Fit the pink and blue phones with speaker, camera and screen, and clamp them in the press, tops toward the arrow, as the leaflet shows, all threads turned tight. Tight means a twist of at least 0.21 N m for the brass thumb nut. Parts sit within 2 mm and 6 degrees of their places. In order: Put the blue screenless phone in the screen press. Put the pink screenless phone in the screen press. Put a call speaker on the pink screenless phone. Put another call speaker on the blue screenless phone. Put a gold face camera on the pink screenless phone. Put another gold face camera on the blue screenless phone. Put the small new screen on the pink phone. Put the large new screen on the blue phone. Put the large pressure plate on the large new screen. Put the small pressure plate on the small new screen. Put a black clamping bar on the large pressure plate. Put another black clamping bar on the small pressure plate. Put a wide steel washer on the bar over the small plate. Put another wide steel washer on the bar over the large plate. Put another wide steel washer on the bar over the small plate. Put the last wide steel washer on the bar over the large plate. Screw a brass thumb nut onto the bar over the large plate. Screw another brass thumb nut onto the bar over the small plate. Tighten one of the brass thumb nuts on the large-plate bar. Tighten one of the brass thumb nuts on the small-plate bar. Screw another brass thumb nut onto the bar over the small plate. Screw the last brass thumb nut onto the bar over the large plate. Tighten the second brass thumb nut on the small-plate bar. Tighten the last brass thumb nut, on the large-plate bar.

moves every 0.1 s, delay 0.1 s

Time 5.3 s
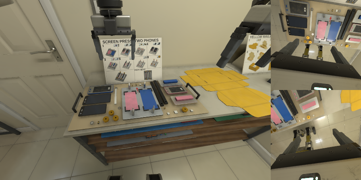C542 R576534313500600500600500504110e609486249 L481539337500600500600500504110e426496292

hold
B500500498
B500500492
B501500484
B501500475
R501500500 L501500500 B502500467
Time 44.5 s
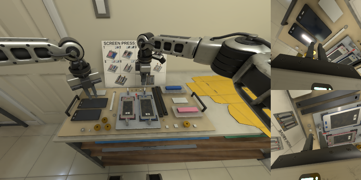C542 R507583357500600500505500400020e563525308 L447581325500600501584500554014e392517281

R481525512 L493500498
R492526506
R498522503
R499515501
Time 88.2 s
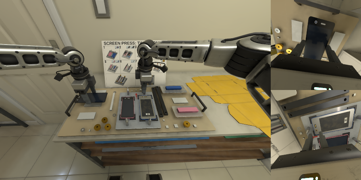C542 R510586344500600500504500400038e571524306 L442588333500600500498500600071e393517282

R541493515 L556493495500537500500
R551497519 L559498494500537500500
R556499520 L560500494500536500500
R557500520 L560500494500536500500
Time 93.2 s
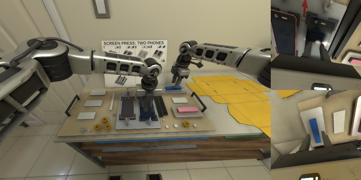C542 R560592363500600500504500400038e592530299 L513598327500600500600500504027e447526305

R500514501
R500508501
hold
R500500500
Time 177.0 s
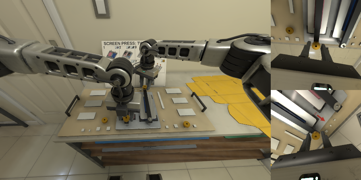C542 R512588352500600500416500554035e569525307 L489587301500600501600500501035e418520299

R500500500500440500500 L500500500499440499500
R500501500500439500500 L500500500500440500500
R500500500500439500500 L500500500500439500500
R500500500500439500500 L500500500500439500500
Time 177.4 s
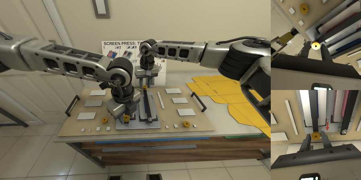C542 R512588352500600500405500469035e569527307 L490587301500600500563500578035e419518299

R500500500500439500500 L499500500500440500500e500491498
R500500500500439500500 L500500500500440500500
R500500500500440500500 L500500500500439500500
R500500500500440500500 L500500500500439500500
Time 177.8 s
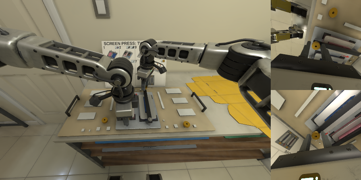C542 R512588352500600500465500406035e569528307 L489588301500600500479500598035e420515298

R500500500500439500500 L500499500500440500500e502491498
R500500500500439500500 L500500500500440500500
R500500500500439500500 L500500500500440499500
R500500500500439500500e500499500 L500500500500440499500e503490497
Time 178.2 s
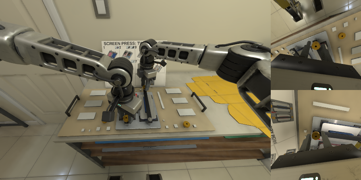C542 R512588352500600500551500414035e569530307 L489588301500600500411500545035e421511297

R500500500500439500500 L500500500499439500500
R500500500500439500500 L501500500499439500500
R500500500500440500500 L500500500500440500500
R500500500500440500500 L500499500500440500500e506487496
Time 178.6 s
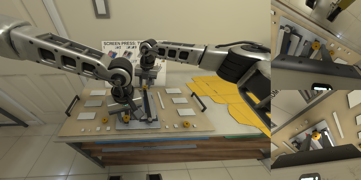C542 R512588352500600500599500486035e569530307 L490588301501600500409500459035e422508296

R500500500500439500500 L500500500500440500500
R501500500500447499486 L500500500500448500486
R500500500500489499500 L500500500499489500500
R499500500500534500500 L500500500500533500500
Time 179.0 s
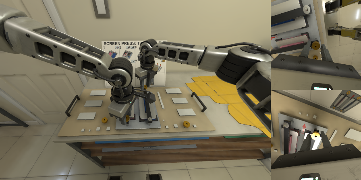C542 R512588352500600500581500559026e570531307 L489587301500600500462500407035e424503295

R500500501500556500500 L500500500500556500500
R500500501500561500500 L500500500500561500500e496509503
R500500501500562500500 L500500500500561500500
R500500501500561500500e500495499 L500500500501561500500
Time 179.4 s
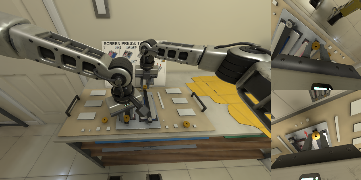C542 R512588352500600500599500483025e569531308 L490587301500600500407500462027e422506296

R500500501501561500500 L500500500501561500500
R500500501501561500500 L500500501500561500500
R500500501501561500500 L500500500500561500500e497508503
R500500501501561500500 L500500500500561500500
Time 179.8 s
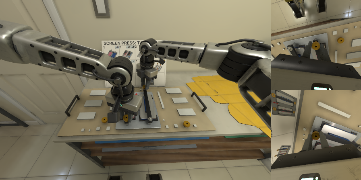C542 R512587352500600500548500412025e569529307 L489587301500600500413500549027e421511297

R500500500501561501500 L501500500500561500500
R500500500501561500500 L501500500500561500500e497506501
R500500500500561500500 L501500500500561499500
R500499500500561500500 L501500500500561499500
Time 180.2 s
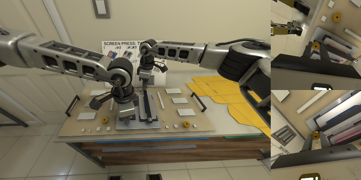C542 R512588352500600500461500408025e569528307 L489587301500600500483500599027e420514298

R500499500500561500500 L501500500500561500500
R500499500500561500500 L501500499500561500500e498504501
R500499500500561500500 L501500499500561499500
R500499500500561500500 L501500499500561499500
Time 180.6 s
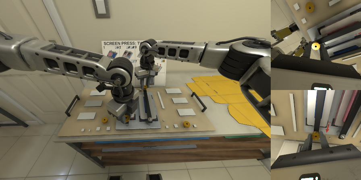C542 R512588352500600500404500473025e569527307 L489587301500600500567500575027e419517299

R500499500500561500500 L501500499500561500500
R500499500500561500500 L500500499500561500500e500505501
R500499500500561500500 L500500499500561499500
R500499500500561500500e499492499 L500500499500561500500
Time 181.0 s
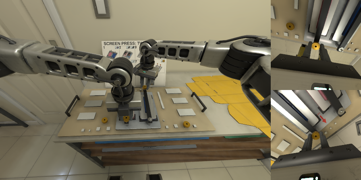C542 R512588352500600500418500558025e569526307 L489588301500600500600500495027e418520299

R500499500500561500500 L500500499500561500500
R500499500500561500500 L500500499500561500500e498502500
R500499500500561500500 L500500499500561500500
R500499500500557500500 L499500499500557500500
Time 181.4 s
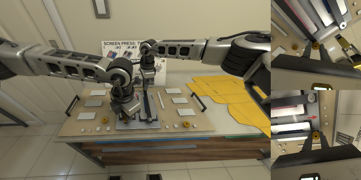C542 R512588352500600500494500600025e568524307 L490588301500600500558500419027e418522299

R500499500500536500500 L499500499500537500500
R500499500500514500500
hold
hold
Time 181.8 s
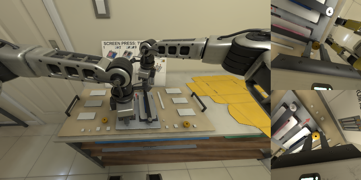C542 R512588351500600500537500593025e568523307 L490588301501600500518500402027e418524299

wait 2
R500499501500475500510 L499500499500475500510
R500500501500450500500 L499500499500450500508
R500500500500440500500 L500500500500439500500e501492499
R500501499500439500500 L500501501499439500500
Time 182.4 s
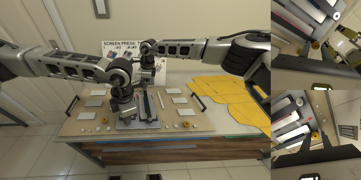C542 R512587352500600500503500600035e568523307 L489588301501600500551500414035e418523299

R500501499500439500500 L500500501499439500500
R500501500500439500500 L500500500500439500500
R500500500500439500500 L500500500500439500500e502492499
R500500500501439500500 L500500500500439500500
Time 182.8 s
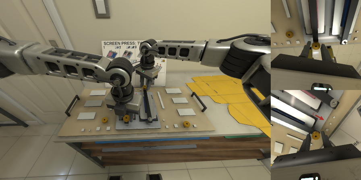C542 R512588352500600500424500565035e569526307 L489588301500600500599500486035e418521299

R500500500501439500500 L500500500499439500500
R500500500500439500500 L500500500499439500500
R500500500500439499500 L500499500500439500500
R500500500500439500500 L500500500500439500500e503492499
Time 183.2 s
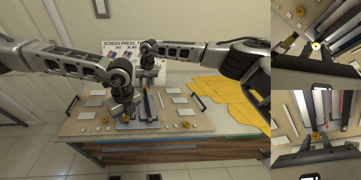C542 R512588352500600500402500481035e569527307 L489588301500600500573500569035e419518299

R500500500500439500500 L500500500500439500500
R501500500500439500500 L500500500500439500500
R500501500500439500500 L500500500500440500500
R500500500500439500500 L500500500500440500500e502491498
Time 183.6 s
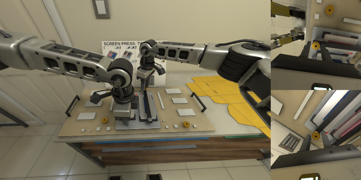C542 R512588352500600500454500411035e569529307 L490588301500600500492500600035e419516298

R500500500500439500500 L500500500500439500500
R500499500500439500500e500499500 L500499500500439500500
R500500500500439500500 L500500499500439500500
R500500500500439500500 L500500500500439500500
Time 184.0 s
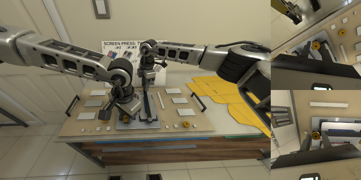C542 R512588352500600500541500409035e569530307 L489588301500600500417500556035e420512298

R500500500500439500500 L500500500500439500500e503490497
R500500500500440500500 L500500500500439500500
R500500500500440500500 L500500500500439500500
R500500500500439500500 L500500500500439499500e504488496
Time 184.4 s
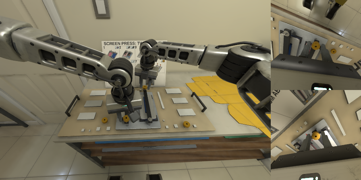C542 R512588352500600500597500474035e570530307 L489588301500600500405500470035e422508297

R500500500500439499500 L500500500500439500500
R500500500500447499486 L500500500499448500487
R500500500500488500500 L500500500500489500500
R500500500500534500500 L500499500500534500500
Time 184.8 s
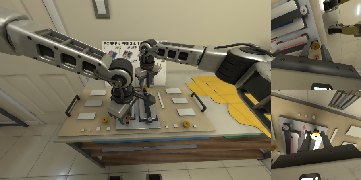C542 R512588352500600500583500556035e569531308 L489588301500600500460500409033e424504295

R500500500500557500500e501495499 L500499500500556500500
R500500501500561500500 L500499500500561500500
R500500501501561500500 L500499500501561500495
R500500501501561500500 L500499500500561500500e496508502
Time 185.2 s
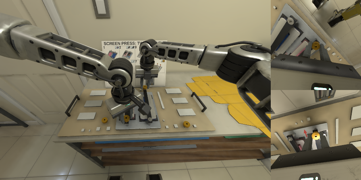C542 R512588352500600500600500494025e569530307 L490588301500600500412500452026e422508296

R500500500500561500500 L500499500500561500500
R500500500500561500500 L500499500500561500500
R500500500500561500500 L500499500500561500500e497507502
R500500500500561500500 L500499500500561500500
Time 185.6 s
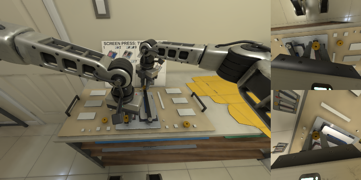C542 R512588352500600500558500418025e569529307 L489588301500600500408500539026e421512297

R500500500500561500500 L500499500500561500500
R500500500500561500500 L500499500500561500500
R500500500500561500500 L500499500500561500500e499506501
R500500500500561500500 L501499500500561499500
